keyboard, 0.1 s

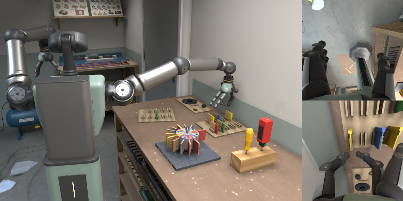R 471 567 1439, 3 100 1, -92 3 -38, 15, tips 0 -17 145, 23 103 129, 0 16 147, -23 103 129. L -693 400 1609, 0 100 0, 99 0 14, 126, tips 0 76 145, 23 -74 147, 0 -74 147, -23 -74 147. Base. Camera 678, 0 35 94, 100 1 0

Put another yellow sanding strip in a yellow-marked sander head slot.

R> d2 f5
